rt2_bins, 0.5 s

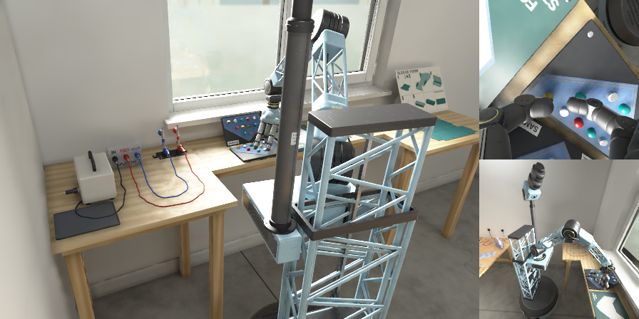R 741 -108 29, -3 3 -100, -77 64 4, 17, tips 0 -20 152, 30 124 157, 0 21 161, -30 125 157. Base. Camera -786 578 773, 84 -29 -46, -31 -95 3

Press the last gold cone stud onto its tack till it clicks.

0 128 128 149 128 128 128 215 128 126 131 128 128 128 128 128 128 128 128 128 128 128 128
